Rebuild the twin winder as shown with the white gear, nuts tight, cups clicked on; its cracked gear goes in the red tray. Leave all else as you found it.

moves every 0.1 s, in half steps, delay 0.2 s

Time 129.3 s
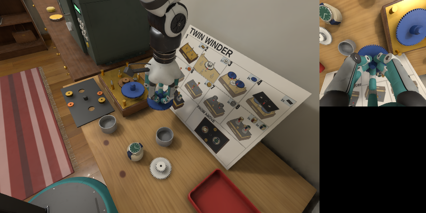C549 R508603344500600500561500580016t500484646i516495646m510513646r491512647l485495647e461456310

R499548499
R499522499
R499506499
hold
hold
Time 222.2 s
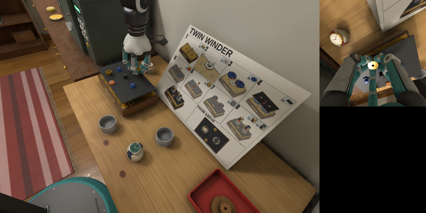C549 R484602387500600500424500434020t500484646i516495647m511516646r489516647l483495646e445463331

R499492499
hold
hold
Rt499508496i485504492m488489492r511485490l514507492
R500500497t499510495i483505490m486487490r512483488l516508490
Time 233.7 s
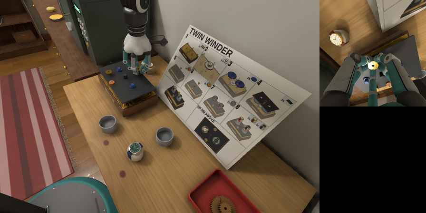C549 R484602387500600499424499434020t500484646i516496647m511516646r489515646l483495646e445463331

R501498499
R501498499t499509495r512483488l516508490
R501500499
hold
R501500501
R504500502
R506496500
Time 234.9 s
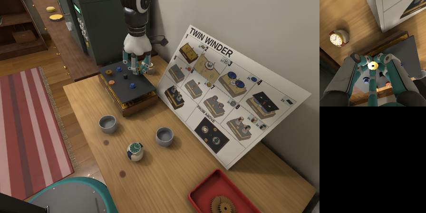C549 R484602387500600500424500434020t500484645i516496647m510516646r489516646l483495646e445463331

R501500499
R503498497t499508496i483502490m487486490r513483488l516509490
R502498496
hold
R500500497
R500502497
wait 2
R503498495
R502498496
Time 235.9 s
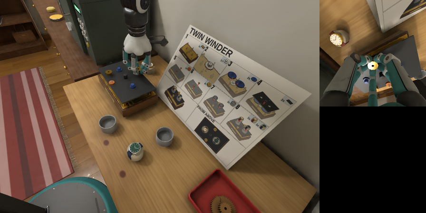C549 R484602387500600500424500434020t500484646i515495646m510516646r489515646l483495646e445463331

R499500496
R499502496
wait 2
R500502494
R502500493
R502498490
R500496492
R499496493
R499498496t499509495i484503491r514483487l517510489
R499502496t499509495
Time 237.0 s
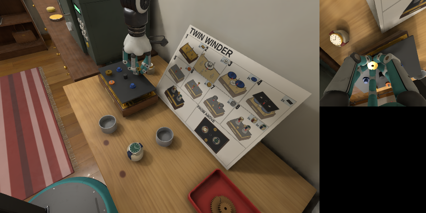C549 R484602386500600500424500434020t500484646i515495646m510515646r488515646l482495647e445462330

R499504496t499509495
R499504496t499509495
R499504493t499509495
R498502491t499509495
R498500494t499509495i485503491
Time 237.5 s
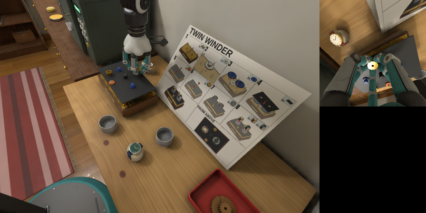C549 R484602386500600500424500434020t500484646i515495646m510515646r489515646l482495646e445463330

Rt499509495
Rt499509495
R499502496t499509495m487488490
R499504496t499509495
R498504494t499509495
R495502494t499509496i485504492
R493500493t499509496
R495500491t499509495
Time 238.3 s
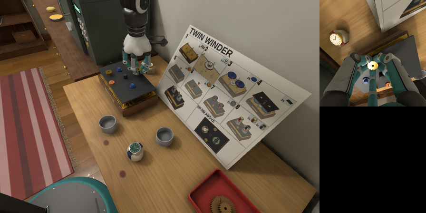C549 R484602386500600500424500434019t500484646i516495646m510515646r489515646l483495646e445462331

R493498493t499510495
R493498495t499510495
R495500497t499510494
R497502497t499510494
R497502497t499510494r513484488l517510489
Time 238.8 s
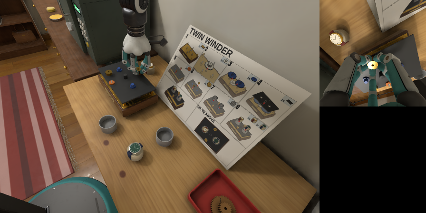C549 R484602386500600500424500435019t500483646i516494647m511515646r490515646l483494646e445462330

R497504497t499510495
R496504496t499510495
R493500495t499509495i484504491r512484488
R492500497t499510495
R495500497t499510495r513483488
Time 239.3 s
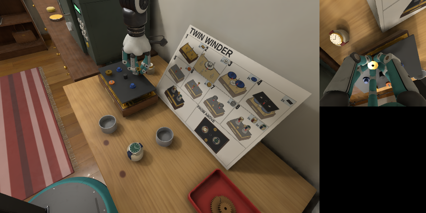C549 R484602387500600500424500435019t500483646i516494647m511514646r490515646l483495646e445462331

R497502497t499510495
Rt499510495r512484489l516509490
Rt499510495
Rt499510495l517509489
Rt499510495
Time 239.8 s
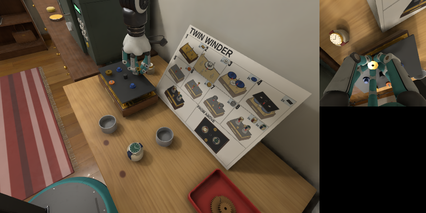C549 R484602387500600500424500435019t500483646i516495647m511515646r490515646l483495646e445462331

R499498499500500500500t499510495
R497498497t499510495
R497500497t499510495
Rt499510495i484505491
Rt499510495
Rt499510495
Rt499510495
R497500497500510500500t499509495m486489491r511484489l516509490
R497500497500548500500t499509495i485504492m486490491l515508491
R497500497501584501500t499508496m487490492r511485490
R497500497501602501500
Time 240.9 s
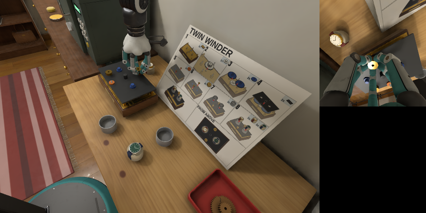C549 R484602387501600500416500446019t500483646i516495647m511515646r490515646l483495646e445462331

R497500497500606500500t499508496i486504493m487491492r510486490l514508492
R496500498499606501500
R496500498500608500500
R497500497500608500500
R497500497501606501500
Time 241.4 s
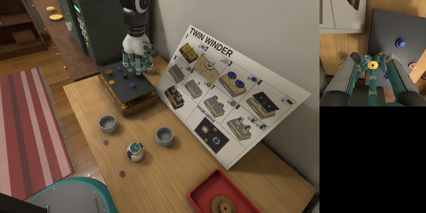C549 R484602386500600500408500538020t500483646i516494647m511515646r490515646l483494646e445462331

R499500499501606501500
R497500500500608500500
R497500500500606500500
R499500499500606500500
R499500499500608500500
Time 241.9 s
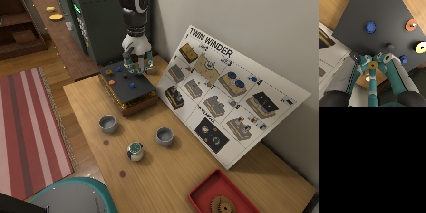C549 R483602386500600500489500599020t500483646i516495647m511515646r489515646l483494646e445462331

R499500499500608500500
R499500499501606499500
R499500499501606499500
R499500499501606501500
R500500497501606501500
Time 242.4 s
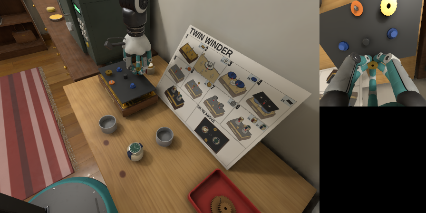C549 R483602386500600500570500571020t500483646i516495647m511515646r489515646l483494646e445462331

R500500497500608500500
R500500497500608500500
R500502497500606500500t499508496m488491493r510486491l514508492
R500502497500606500500
R499500496500606500500
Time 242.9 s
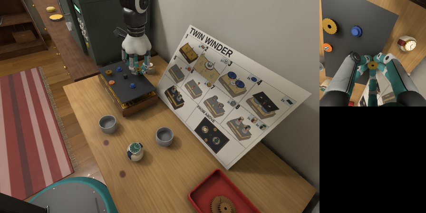C549 R483602387499600500598501481020t500483646i516495647m511515646r489515646l483494646e445463331

R499502496500606500500
R499502496500608500500
R499500496499608499500
R499502496500606500500
R498502494500606500500
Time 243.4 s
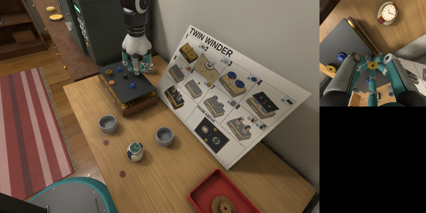C549 R484602387500600500530500405020t500483646i516495647m511515646r489515646l483495646e445463331

R498502494500606500500t499507496i488503493m490491493r509488492l513507492
R496502496499578501500t500503498i494501497m495496497r504494497l506503497
R496502496499540501500t500499500i500501500m499500500r499500500l500500501
R497502497500514500500i500501500m500501500l499500500
R497502497500504500500i501500500r499501500
